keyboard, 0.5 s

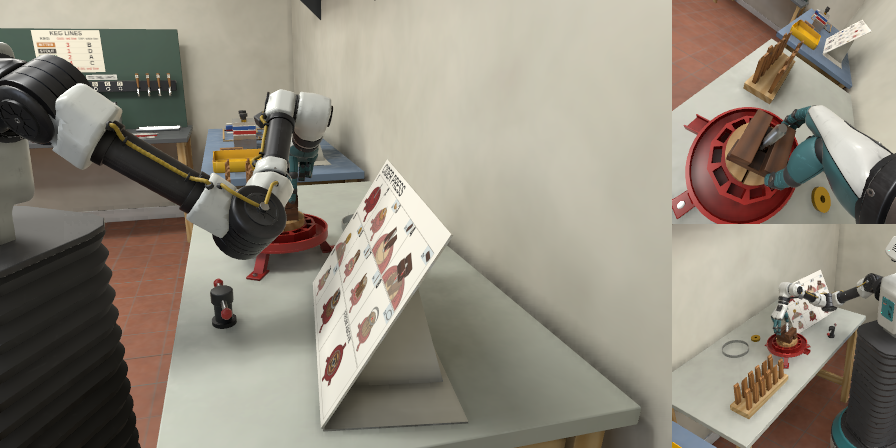R -111 300 1087, -13 99 -5, -23 1 97, 79, tips 15 -1 124, 23 94 126, 6 94 125, -10 43 56, -22 42 51. Base. Camera 454, 0 33 94, 100 0 0

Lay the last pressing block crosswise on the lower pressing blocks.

> z8 thumb 0 -22 -1 index 1 12 -1 middle -1 14 1
